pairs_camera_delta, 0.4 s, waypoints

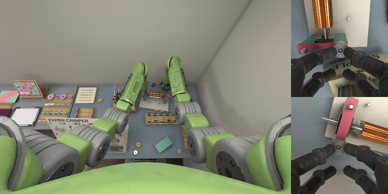R 160 -74 910, 0 46 89, -99 14 -7, 11, tips 18 -13 146, 18 14 147, -18 13 147, -18 -13 147. L -24 -34 888, 0 46 89, -22 86 -45, 8, tips 18 13 146, 18 -12 145, -18 -13 147, -18 13 146. Base. Head 0 62. Camera 895, 0 -47 -88

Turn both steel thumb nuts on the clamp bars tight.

R: position x=+14 y=+8 z=+1 rotation rx=-0.4 ry=+23.5 rz=+45.2 grip=-2 thumb thumb_x=+1 thumb_y=+0 thumb_z=+1 index index_x=+0 index_y=-2 index_z=+0 middle middle_x=+0 middle_y=+0 middle_z=+0 ring ring_x=+0 ring_y=+0 ring_z=+0 | L: position x=+8 y=-6 z=+8 rotation rx=-0.4 ry=+21.1 rz=+40.3 grip=+2 thumb thumb_x=+0 thumb_y=+0 thumb_z=+1 index index_x=+0 index_y=-2 index_z=+1 middle middle_x=+0 middle_y=+0 middle_z=+0 ring ring_x=+0 ring_y=+0 ring_z=+0 | base forward=+0 left=+0 turn_left=+0.0 | head pan=+0.2 tilt=-0.1
